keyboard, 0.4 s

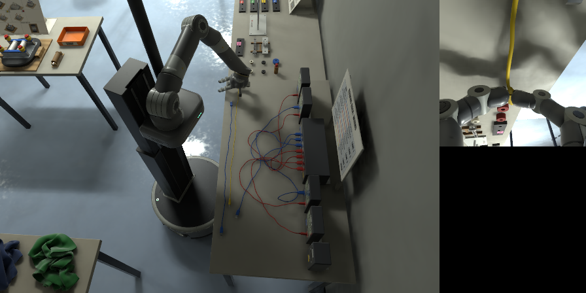R -15 1484 1330, -12 89 44, -99 -13 -2, 2, tips 0 -17 160, 30 111 168, 0 8 158, -30 108 170. Base. Camera 1507, -7 86 51, 100 8 0

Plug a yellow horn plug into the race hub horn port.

> a1 r35 x2 thumb 0 2 -1 index 0 -10 5 middle 0 0 1
